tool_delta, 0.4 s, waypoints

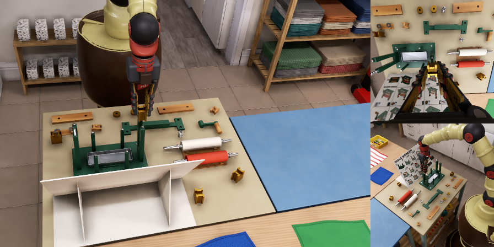R -53 778 902, 1 100 1, 97 -1 26, 25. Base. Camera 1017, 7 68 73, 99 -11 0

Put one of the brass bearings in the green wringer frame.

R501500517500499500491 B501500500
